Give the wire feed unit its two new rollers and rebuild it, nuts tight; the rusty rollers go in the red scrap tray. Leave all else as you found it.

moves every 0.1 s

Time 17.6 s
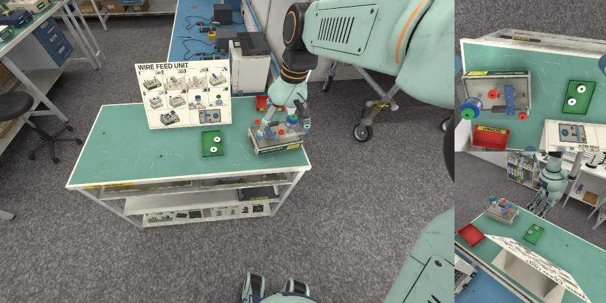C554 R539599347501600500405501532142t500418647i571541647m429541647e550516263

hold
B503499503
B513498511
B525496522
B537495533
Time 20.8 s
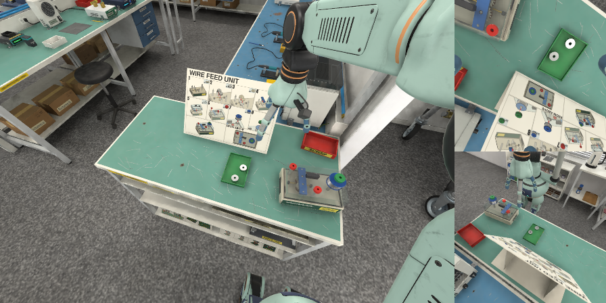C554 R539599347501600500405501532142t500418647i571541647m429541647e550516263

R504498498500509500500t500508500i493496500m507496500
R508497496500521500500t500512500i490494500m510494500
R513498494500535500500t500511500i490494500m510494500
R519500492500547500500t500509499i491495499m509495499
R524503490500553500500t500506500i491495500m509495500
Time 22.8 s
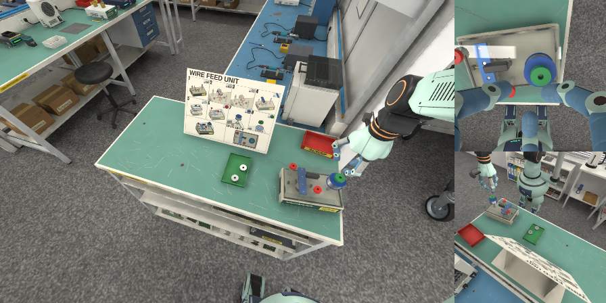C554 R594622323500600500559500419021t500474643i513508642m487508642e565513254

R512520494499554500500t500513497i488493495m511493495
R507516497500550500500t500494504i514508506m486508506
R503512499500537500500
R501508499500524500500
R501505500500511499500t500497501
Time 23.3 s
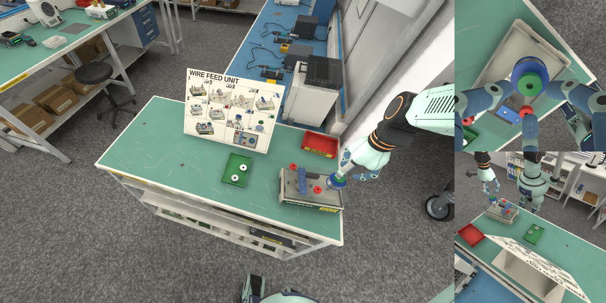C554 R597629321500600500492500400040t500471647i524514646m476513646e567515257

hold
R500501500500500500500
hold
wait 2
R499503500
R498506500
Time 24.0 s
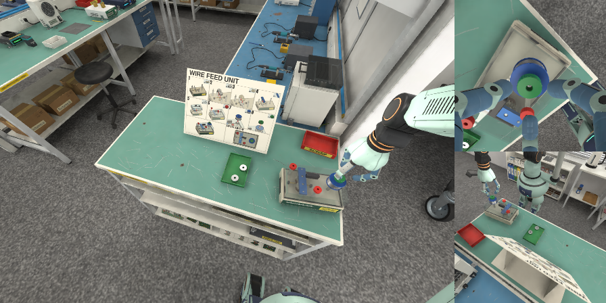C554 R597630321500600500491500400042t500471647i525514646m475514646e567515258

R498510500
R499512500
R500513500
R500513500
R500510500
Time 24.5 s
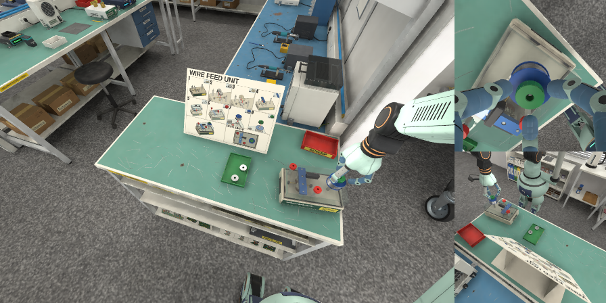C554 R596637321500600500492500400042t500471647i525514646m475514646e569517261

R500506500
R500503500
hold
hold
Rt500505500i496498500m504498500
hold
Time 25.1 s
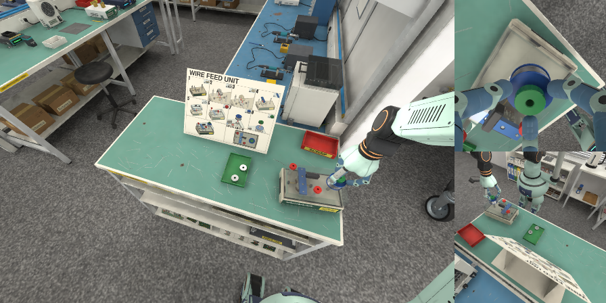C554 R596638321500600500492500400041t500472647i524514646m476514646e569517262

Rt500505500i496498500m504498500
Rt500505500i496498500m504498500
Rt500505500i496498500m504498500
Rt500505500i496498500m504498500
Rt500500499i499499500m499500500
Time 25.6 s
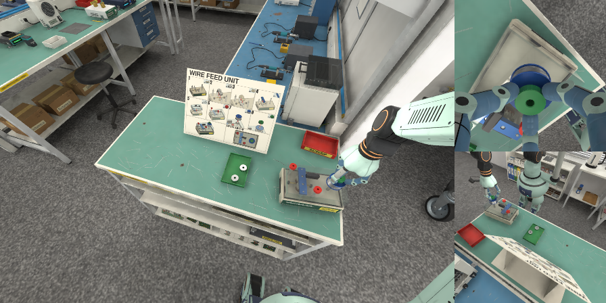C554 R596638321500600500492500400029t500478647i519511647m480511647e569517262

Rt500508497i491495496m509495496
Rt500515493i483490490m518490490
Rt500521490i476486485m524486485
hold
Ri478487486m523487486
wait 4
R499499499
hold
hold
R499499499500476500500
R500499499500451500500i479486487
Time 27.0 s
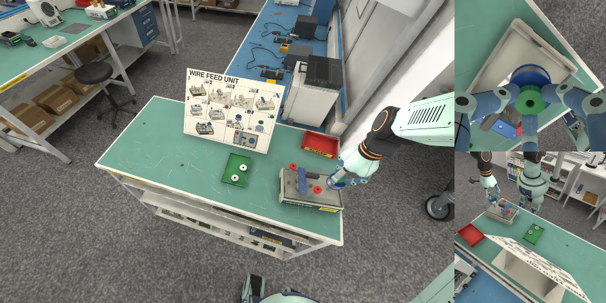C554 R596638321500600500505500400025t500479646i516512646m481509646e569517262

R499499499500441500500
R499499499500441499500i483481487m526493486
R500499499500441499500i485477487m526498488
R500498499500442500500i486475487m526500488
R501499500500441500500t500517491i486477488m523499490
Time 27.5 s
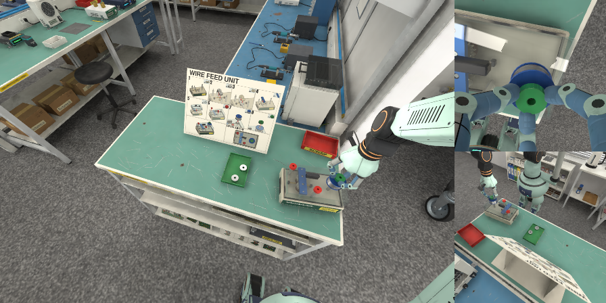C554 R596638321500600500586500450025t500480646i517514646m482506645e569517262

R501499501500442500500t500519491i481478486m522496489
R500499502500442500500i479479486m521494489
R500499503501443500500i478480485
R499499502501442500500
R498499502500442500500
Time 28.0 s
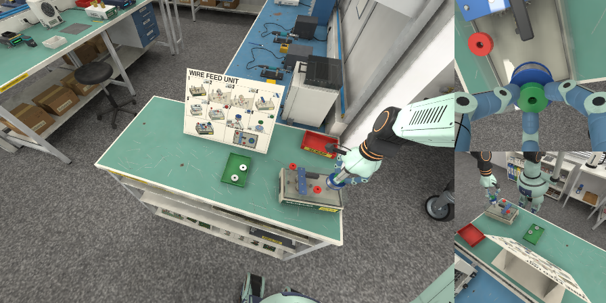C554 R596638321500600500578500563025t500481646i520513646m485509645e569517262

R498499502500442499500
R498499502500442499500
R497499501500442500500t500518491i479478485m521494489
R497499500500442500500
R496499500500443500500
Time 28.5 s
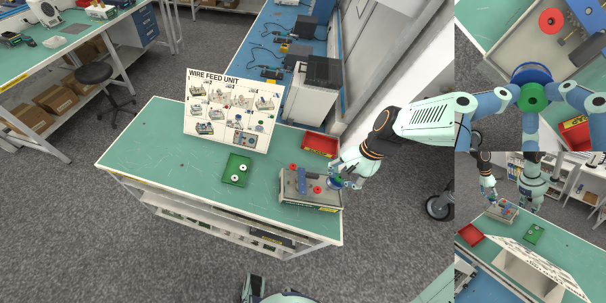C554 R597638321500600500478500598025t500481646i520513646m485509645e569517262

R496499499500443500500
R496499498500441500500
R497499498500442499500
R497499497500441499500
R497499496500442500500m521495489
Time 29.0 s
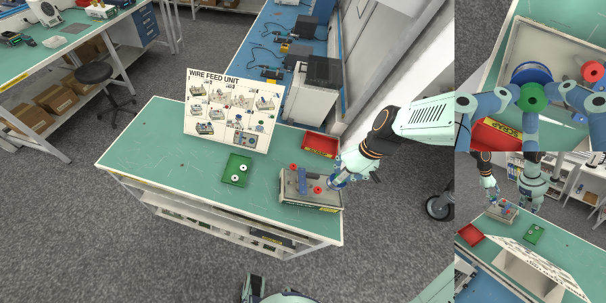C554 R596638321500600501403500525025t500480646i520512646m485509645e569517262

R498499496499443500500
R499499496500442499500
R500499496500445500500m520496490
R500499496500450500500t500514494i481486490m514495493
R501499496500467500500t500505498i494494497m505499498
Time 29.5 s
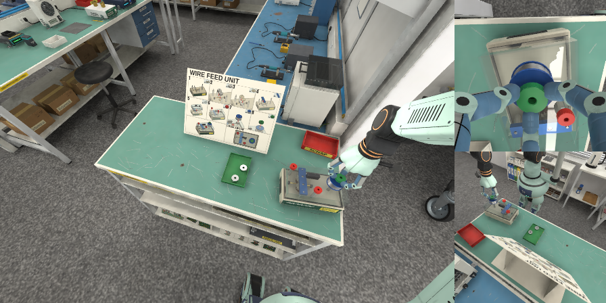C554 R596638321500600500430500429025t500480646i520512646m485509645e569517262

R502499497500490500500t500499500i501500500m499501500
R502498497500520500500t500497500i504501500m498503500
R501497498500546500500t500496499i506502500m497504499
R500498499499557500500t500493499i506503500m494505500
R500499500499559501500i503501500m493504500
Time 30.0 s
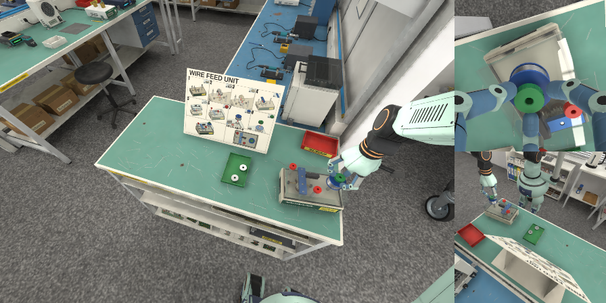C554 R596637321500600500405500467036t500474646i524514646m479513646e569517262

R500500500500558501500t500496500m495503501
R500500500500558500500m498501500
R500500500500559500500
R500500500500559500500m500499500
R500500500499558501500
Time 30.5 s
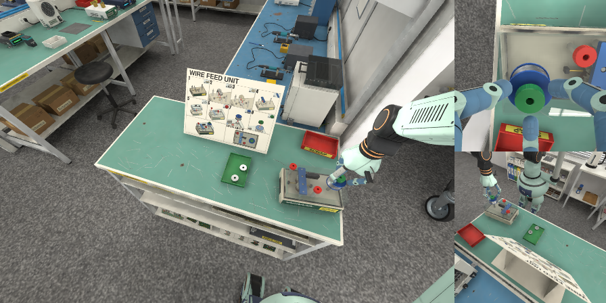C554 R596637321500600500429500571043t500470646i526515646m475515646e569517261

R500500500500558501500
R500500500500559500500
R500500500500558500500
R500500500500558501500
R500500500500559501500
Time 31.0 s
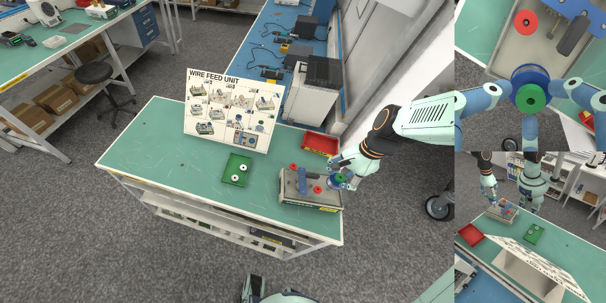C554 R596637321500600500532500595043t500470646i526515646m475514646e569517261

R500500500500558501500
R500500500500559500500
R500500500499559500500
R500500500500559501500
R500500500500559500500
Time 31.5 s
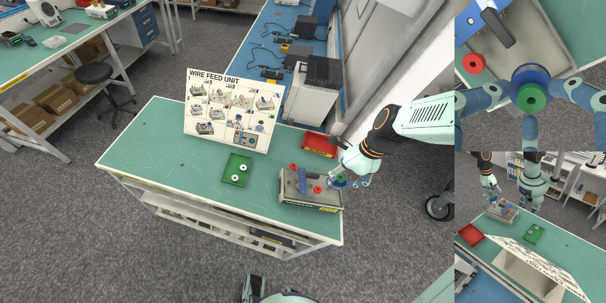C554 R596637321500600500599500513043t500470646i526515646m475514646e569517261

R500500500500558500500
R500501500500559500500
R500502500500559501500t500504500i496498500m504498500
R500502500500559501500
R500501500500554500500t500504500i496498500
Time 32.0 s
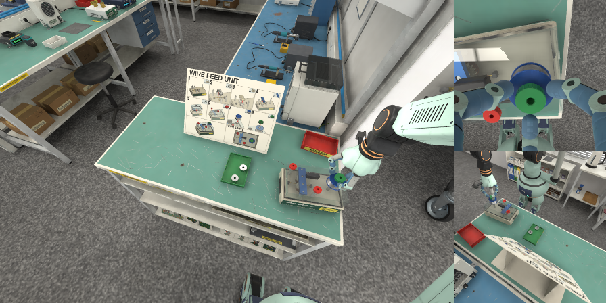C554 R596638321500600500555500417038t500473646i523513646m477513646e569517262

R500501500500533500500t500504500i496498500m504498500
R500500500500512500500t500504500i496498500m504498500
R500500500t500504500i496498500
Rt500499500i496497500m504498500
Rt500501500i499499500m501499500
Rt500508497i490494495m509494496
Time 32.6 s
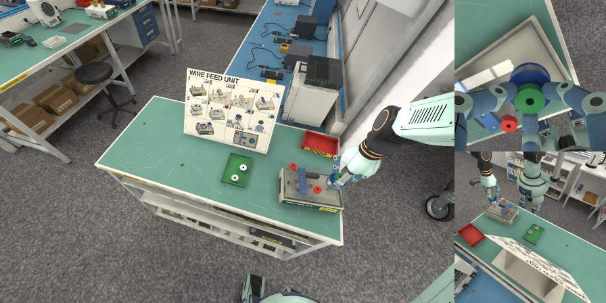C554 R596638321500600500528500404030t500476647i520511647m481511647e569517262

R500501500t500516493i481489489m518490490
Rt500520491i476486485m523487486
hold
Rt500516493i481488489m519490489
R500500500t500512495i484490492m515492492
hold
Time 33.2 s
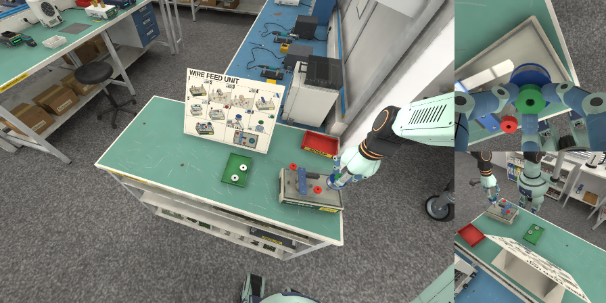C554 R596638321500600500528500404026t500478646i518511646m482510646e569517262

R500500500500487500500t500511495i486490492m514493493
R500500500500463500500t500510496i487491493m513494494
R500500500500447500500m512494494
R500500500500442499500
R500500500500441499500t500511495i486490492m513493493
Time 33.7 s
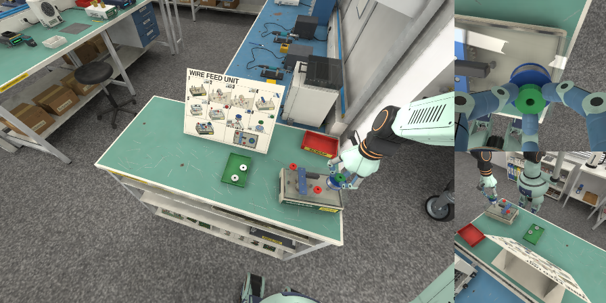C554 R596638321500600500589500455026t500478646i519511646m482510646e569517262

R500500500500442500500t500512495i484490492m515492493
R500500500500442500500i484489491m515491492
R500500500500442500500
R499500500500441500500m515492492
R499500500500441500500
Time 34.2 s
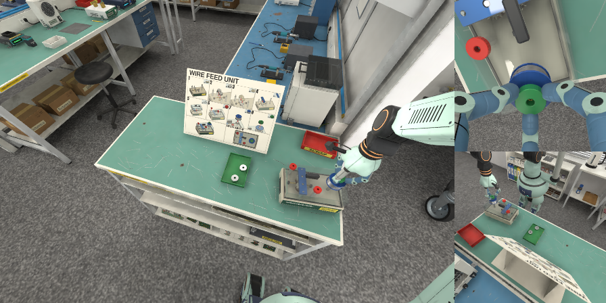C554 R596638321500600500581500559026t500479646i518511646m483510646e569517262

R499500500500441500500
R499500500500440500500
R499500500500441500500
R499500499500442500500
R499500499501442500500
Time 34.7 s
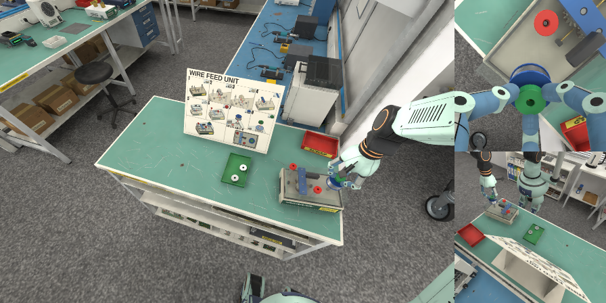C554 R596638321500600500482500598026t500479646i518511646m482511646e569517262

R499500499501441500500
R499500499500441499500
R499500499500442499500
R499500499500442500500t500511495i485490492m515491492
R500500499500442500500
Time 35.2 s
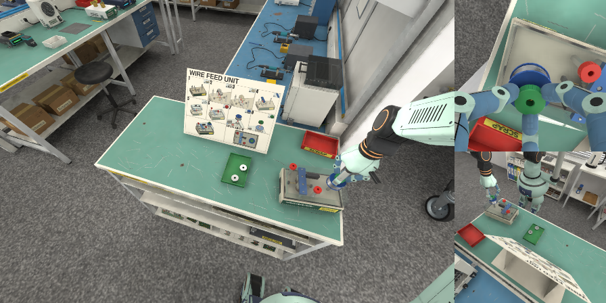C554 R596638321500600500404500528026t500479646i518511646m482510646e569517262

R500500499500441500500
R500500499500441499500
R500500499500444499500
R500500499500445500500
R500500499500458500500t500506498i493495497m508496497
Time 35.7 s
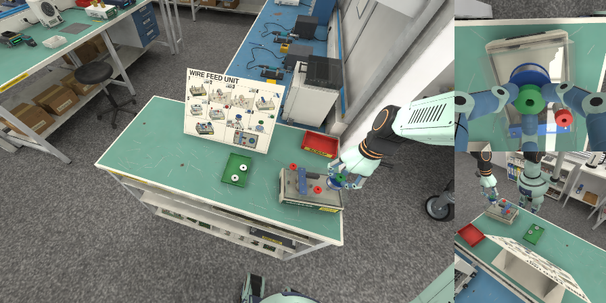C554 R596638321500600500429500430026t500478646i518511646m482510646e569517262

R500500500500477500500t500501500i500501500m500501500
R500499500500504500500t500498500i502501500m498501500
R500498500500534500500t500496500i503502500m497502500
R500498499500552500500t500494500i505503500m495503500
R500499500500558500500i505503500m495503500
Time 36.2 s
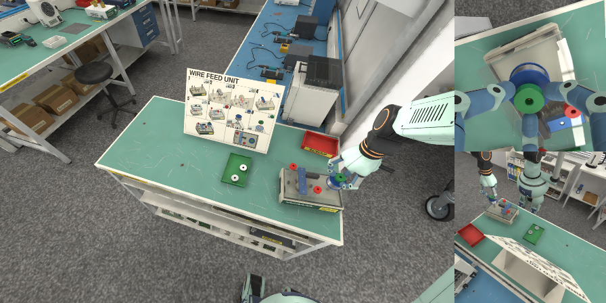C554 R596637321500600500406500467036t500473646i522513646m478512646e569517261

R500500500500559501500
R500500500500559501500
R500500500500559500500
R500500500499559500500
R500500500499559501500
